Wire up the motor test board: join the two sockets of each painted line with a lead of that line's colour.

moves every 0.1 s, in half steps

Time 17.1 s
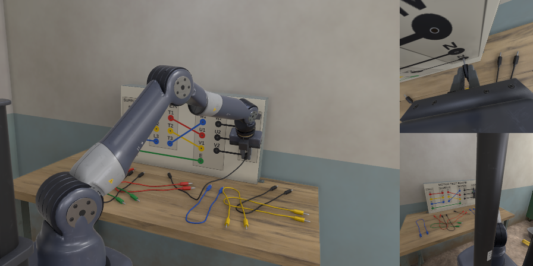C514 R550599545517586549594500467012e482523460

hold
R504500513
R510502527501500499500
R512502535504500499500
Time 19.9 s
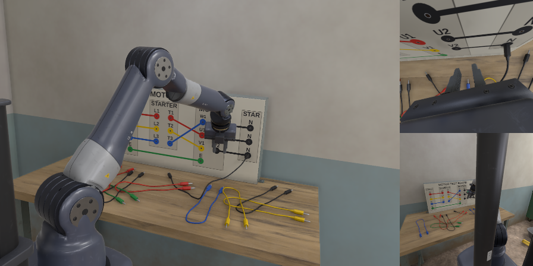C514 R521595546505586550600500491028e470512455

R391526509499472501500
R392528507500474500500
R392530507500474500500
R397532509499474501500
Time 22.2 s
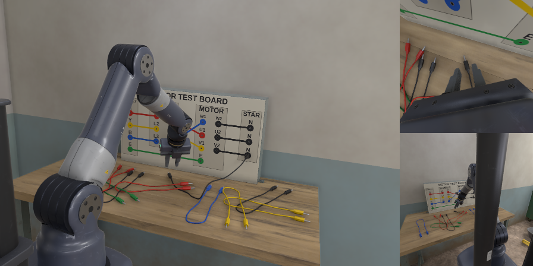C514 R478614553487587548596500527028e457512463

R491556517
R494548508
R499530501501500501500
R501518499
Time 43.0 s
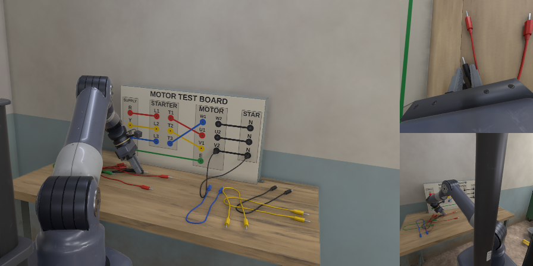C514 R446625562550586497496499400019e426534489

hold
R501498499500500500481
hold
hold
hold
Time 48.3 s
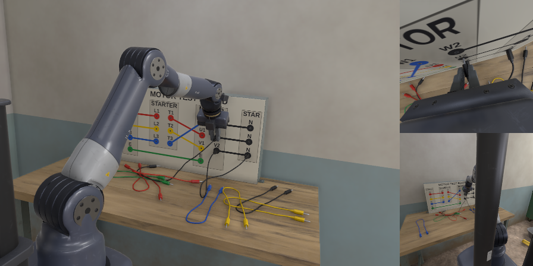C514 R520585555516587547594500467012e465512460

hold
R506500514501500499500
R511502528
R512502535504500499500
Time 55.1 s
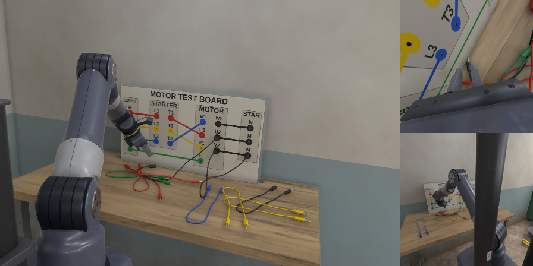C514 R454610574544579543543524413022e431518476

R514544517500504500500
R514554520500506500500
R510554518
R504544513
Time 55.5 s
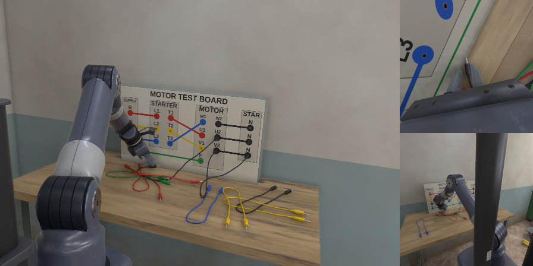C514 R456621578546579542541523412022e432526483

R500530506
R499516501
R500506500
hold
hold
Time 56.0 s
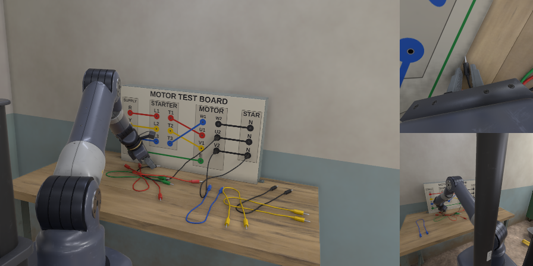C514 R456624579546579542541523412022e432529486

R503504500
R503506500501500501478
R504508501
R503506503
hold
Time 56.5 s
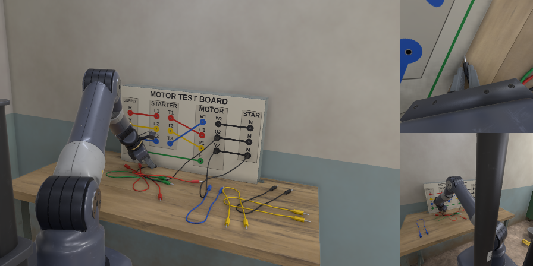C514 R456625579546579542540524411012e432529486

R501504504
R503496500
R506484497
R509462489499496501500
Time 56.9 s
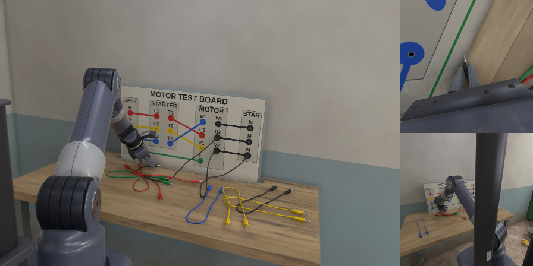C514 R457623578545579541540523412012e432528485

R514442478499494501500
R519430462497492503500
R523420452496490504500
R527420442491486506500
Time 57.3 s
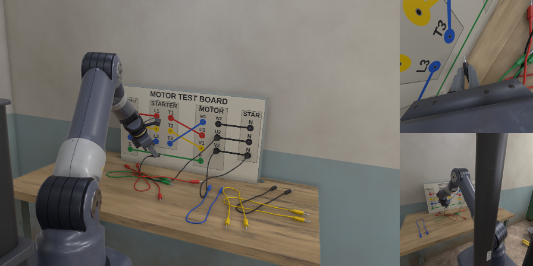C514 R461607570540581542546522414012e435517475

R532418432490484507500
R533424428490482507500
R535428427490482507500
R537430424489480506500
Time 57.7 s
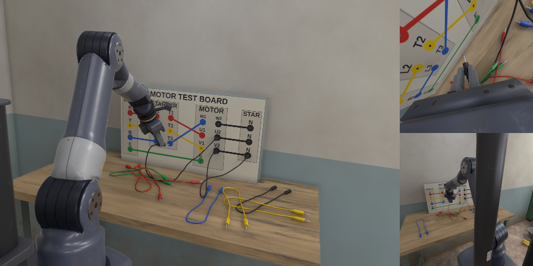C514 R468591555530586541556519420012e440504457

R539438423487480507500
R542444420487480507500
R546450418487478504500
R556460428489478500500
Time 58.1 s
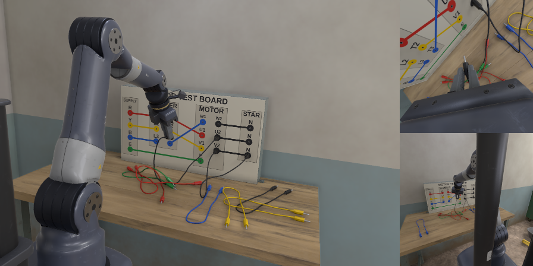C514 R478579538520590537568515428012e442498441

R567470443490478498500
R580478461494480497500
R592482477497482494500
R603486491500482492500
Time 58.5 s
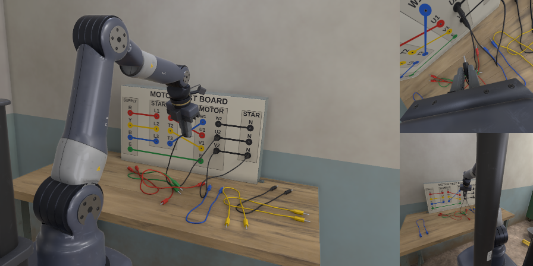C514 R496575530517591537578510438012e446497437

R609488502503482489500
R610490507504482487500
R612490508507482487500
R609492508507482490500
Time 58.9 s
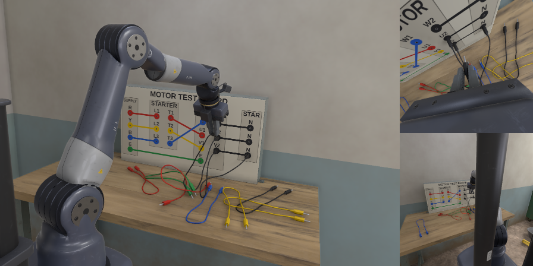C514 R520573532518588543587506450012e456500442

R606492508507482490500
R606492508507484490500
R600492508507484490500
R583494505506486492500
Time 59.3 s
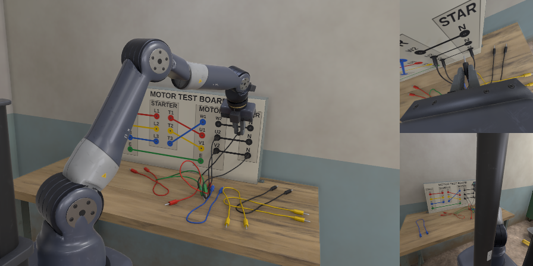C514 R542572534518585549592503462012e469507447

R566496505504490493500
R545498503503492494500
R527498502503494497500
R513496499503498497500
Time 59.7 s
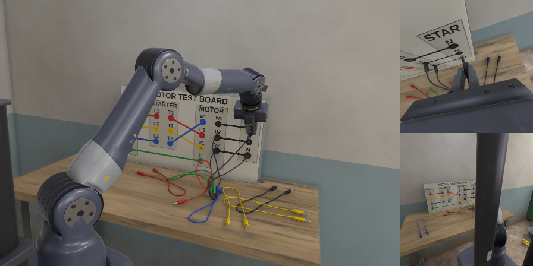C514 R551572535518583552594501467012e477512449

R504498499
hold
R499498499
hold
hold
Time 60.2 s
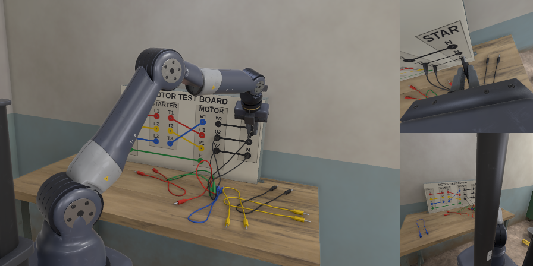C514 R552571535518583553594500467012e477512449

R497498500
hold
hold
hold
R494512503
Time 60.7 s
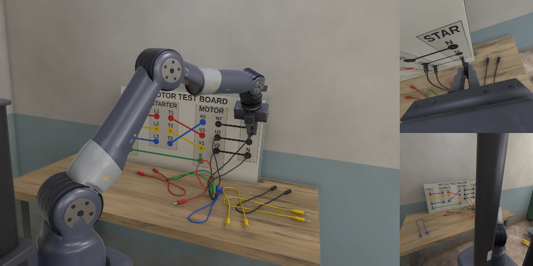C514 R551571535518583553594500467012e477512449

R491528508
R487546515
R486554520
R491546523
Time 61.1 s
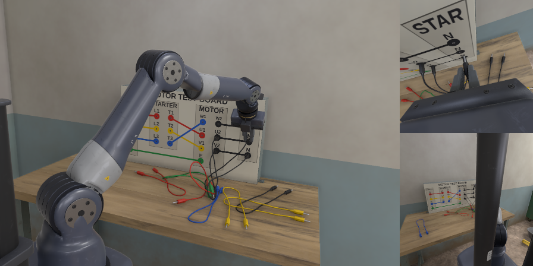C514 R549580538518583553594500467012e477514451

R497530525
R503512523
R504502518500500500500
R504498513
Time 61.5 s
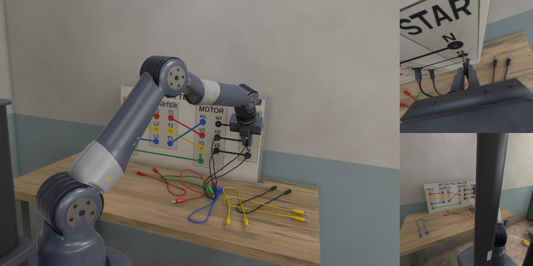C514 R549585543518583552594500467012e479517455

R503498511
R504498513
hold
hold
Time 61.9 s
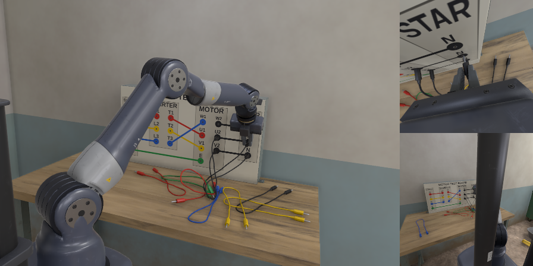C514 R550585543517584551594500467012e480518456

R500498503
R496498496
R496496493
R497496494
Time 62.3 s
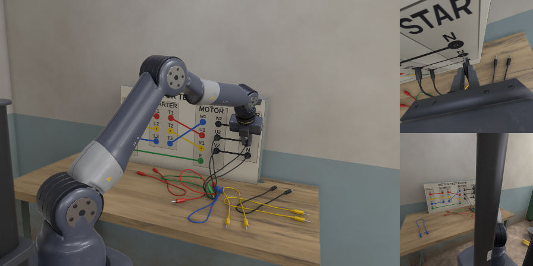C514 R549585543518583552594500467012e479517455

R500496500
R501496504
R501498507
R501498507
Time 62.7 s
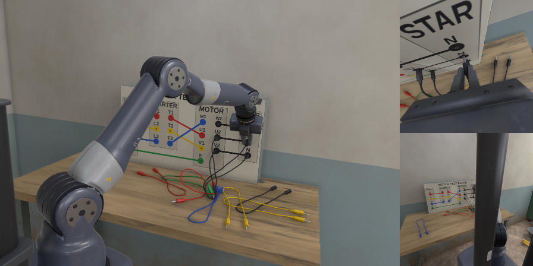C514 R549584544518583552594500467012e479517455

R503500506
hold
hold
R505500517
R510500533501500499500
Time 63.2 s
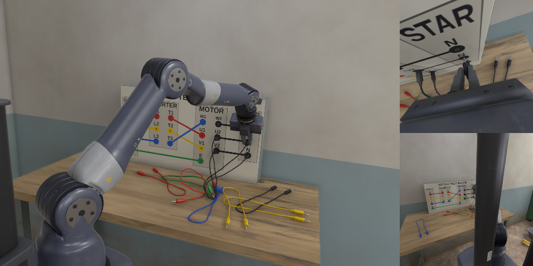C514 R550584545518584552594500467012e480519457

R512500538506500497500
R512500538
R512500538
R510500530506500497500
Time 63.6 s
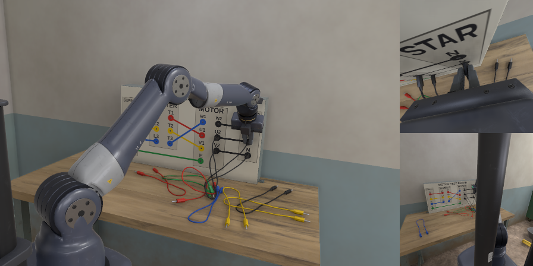C514 R551584547517585551594501467012e482522459

hold
R508502528511502494500
R504500518510502496500
R501500507506500497500
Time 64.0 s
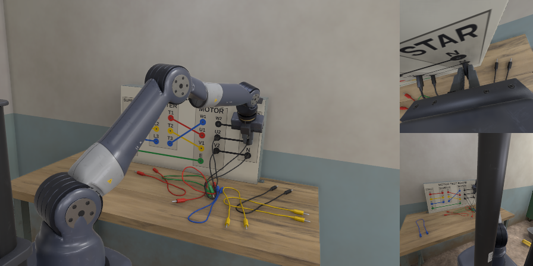C514 R551584547517585550594501467012e481522459

R500500506
hold
hold
R499498504504500499516
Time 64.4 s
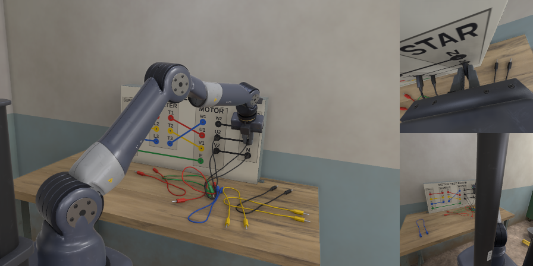C514 R551584547518584551594500467012e481521459

R497498500
R496492493
R494480486
R489468477500500500500
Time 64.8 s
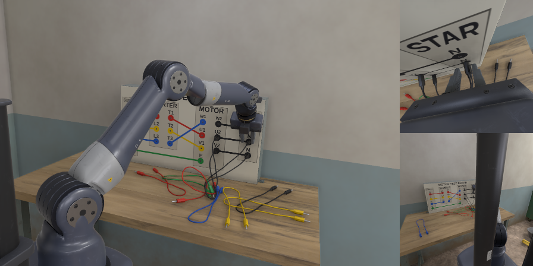C514 R550583547518583552594500467028e480519457

R478462469499502501500
R456466464494508503500
R434476458490516504500
R416488457486520506500
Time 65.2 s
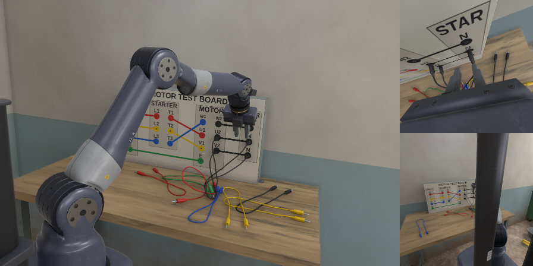C514 R541576539520586548592501461028e472511451

R403496455484522507500
R400504455484524510500
R400512455484524510500
R406528458486522508500
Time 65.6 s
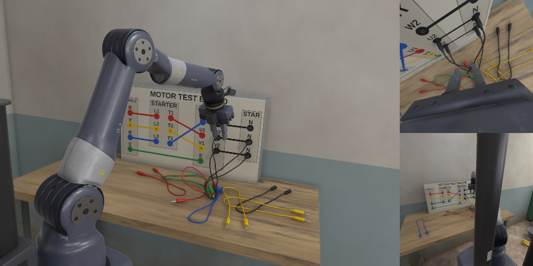C514 R520577530522591534584500445028e458502444

R416544460487520510500
R432560468489516508500
R449570477491512506500
R466560486496508504500
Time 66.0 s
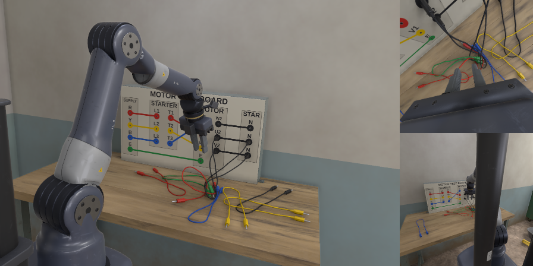C514 R505589523521595524576499435028e452500442

R480540491
R494518494
R500506497499500501500
hold
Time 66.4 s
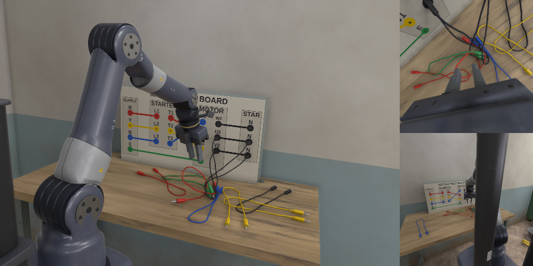C514 R502595522520595523575500434028e452500443

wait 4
R501500499
hold
hold
hold
R496486496500502500493
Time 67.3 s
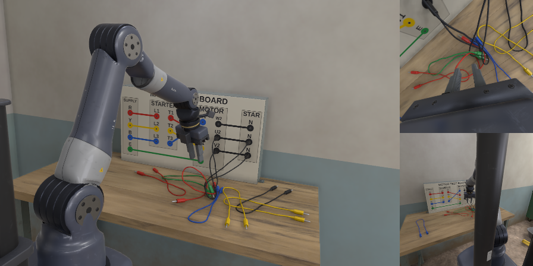C514 R502595522520595522575500434026e452500444

R489472491500504500500
R479454490501508499500
R469446494501512499500
R460458514500520500500
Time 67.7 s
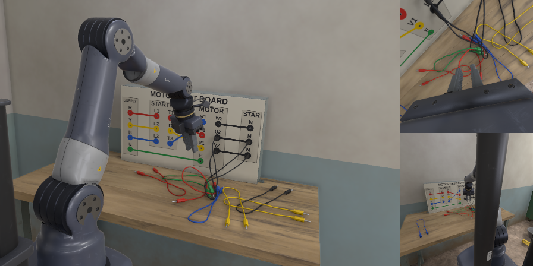C514 R497585521522595521570500428021e448498439

R456484535500526500500
R457518553501528499500
R458542566501530499500
R464556572501528499500
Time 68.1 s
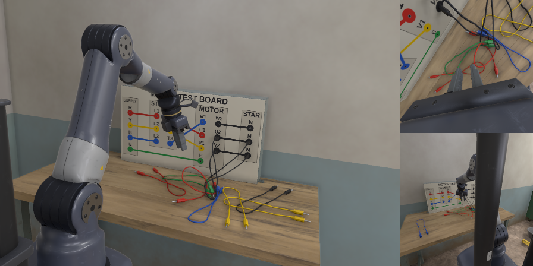C514 R488590534528595516552499415021e446501448

R465560570501526499500
R465560568501526499500
R465560568501526499500
R464558563503526500500
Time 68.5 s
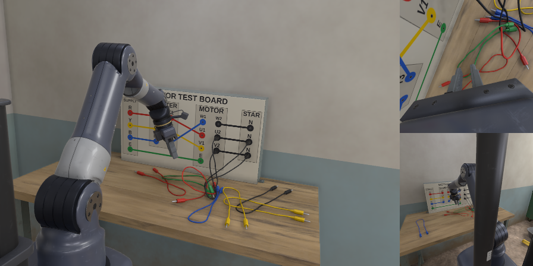C514 R480604549532594510535499406021e446511466

R467548555503524500500
R473536541501520499500
R483522525500512500500
R491508511500506500500
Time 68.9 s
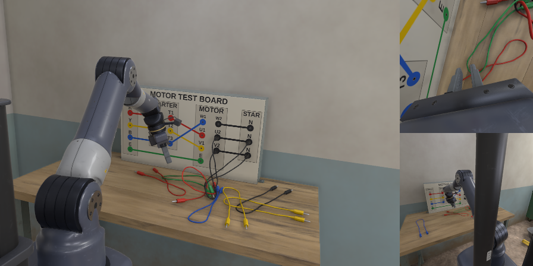C514 R475611557533594506522499403021e444520477

hold
hold
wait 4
R501496496
hold
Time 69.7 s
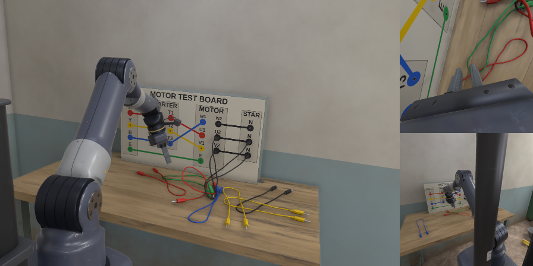C514 R475611557533594506522499402021e444520477

hold
hold
R502498487501504501500
R503498475501510501500
R508496453500520503500
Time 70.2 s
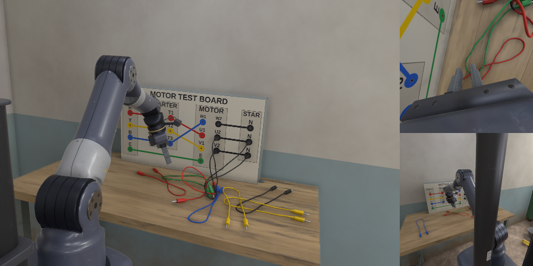C514 R475611555533594506518500402021e444518475

R509494435500526503500
R511492419500532503500
R509490412499534504500
R508488408500536506500
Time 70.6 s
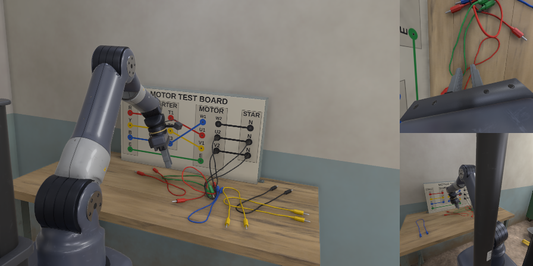C514 R477609538531595498496500400021e445511467

R507488407500534506500
R508492411500534506500
R512496421500534503500
R515504444500532503500
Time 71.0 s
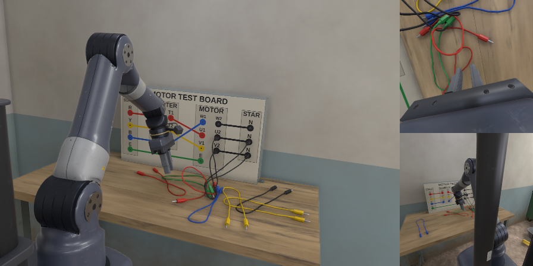C514 R479608520527596492470500404021e445505456

R517512463500530503500
R519514485500520503500
R516514499500512503500
R508508503
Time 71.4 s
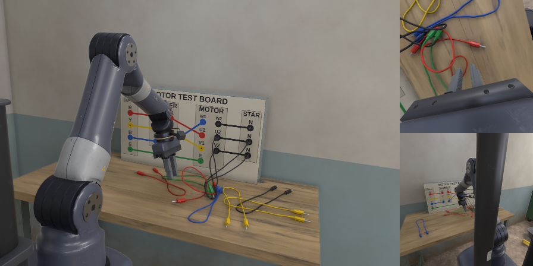C514 R483610515523597488455499411021e448505456

R503502500500502500500
hold
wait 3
R500498500
R499500501
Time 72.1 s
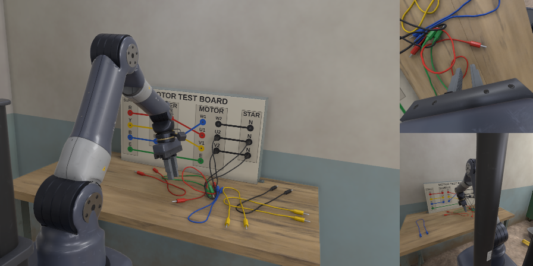C514 R483611516523597487454499411021e448505457

hold
hold
R500498497
R500500497
R504512496
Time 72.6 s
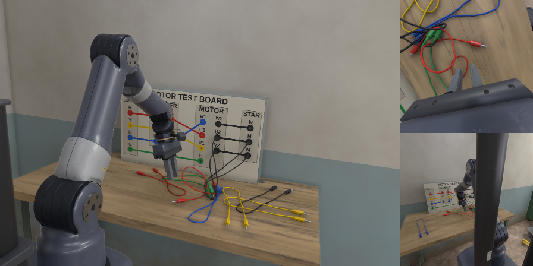C514 R483611516523597487454499411021e448506457

R509526494
R510540493
R509548492
R507546493
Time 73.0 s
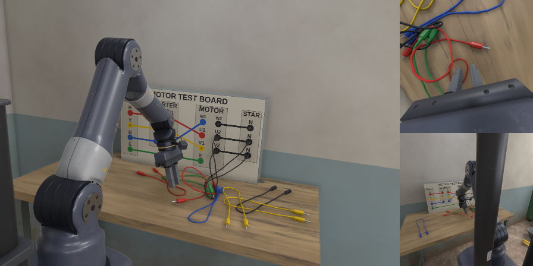C514 R484619515523597487454499411021e450508460

R503536497
R501526499
R499514499
R499506499
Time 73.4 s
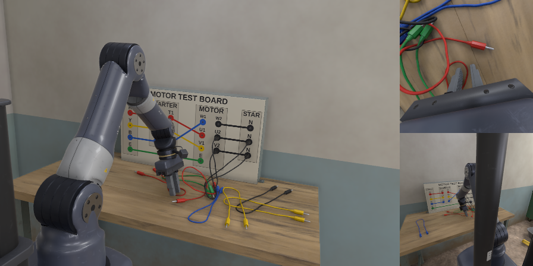C514 R485625514523597487454499411021e452510464

hold
hold
R501498499500500500479
hold
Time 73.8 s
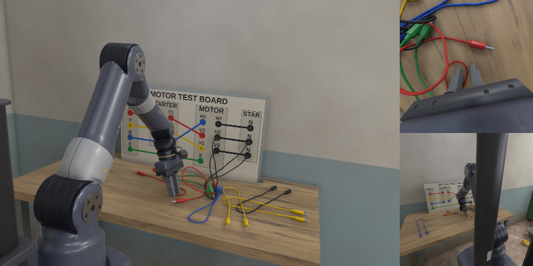C514 R485626514523597487454499411018e452510464

hold
hold
hold
hold
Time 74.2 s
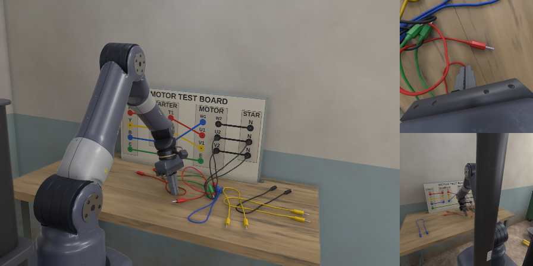C514 R485626514523597487454499411002e452510464

R492498489500498500500
R480498477500494500500
R465494464501490499500
R454492453501488499500
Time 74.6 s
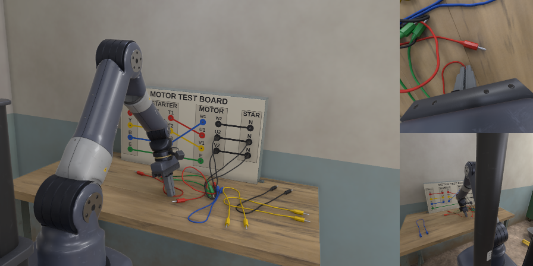C514 R481625510524596489458500409002e449508460

R447492443500486500500
R444494440499484501500
R443494441499484501500
R441492443500484500500
